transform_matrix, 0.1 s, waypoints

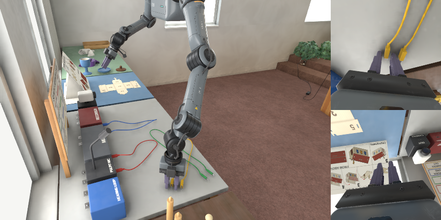R 376 -278 237, 57 6 -82, -9 100 1, 18. L 271 653 16, 4 7 -100, -84 54 0, 26. Base. Camera 534 1197 699, -34 -80 -49, -93 38 2
right matrix: -0.816 -0.089 0.571 0.376 -0.069 0.996 0.056 -0.278 -0.574 0.006 -0.819 0.237; gripper: 0.018
left matrix: -0.538 -0.842 0.043 0.271 -0.839 0.540 0.071 0.653 -0.083 0.002 -0.997 0.016; gripper: 0.026
base: 0.000 0.000 0.000

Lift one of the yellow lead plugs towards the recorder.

right matrix: -0.816 -0.093 0.571 0.376 -0.071 0.996 0.061 -0.278 -0.574 0.009 -0.819 0.237
left matrix: -0.531 -0.846 0.049 0.272 -0.843 0.533 0.078 0.653 -0.092 -0.001 -0.996 0.017; gripper: 0.000
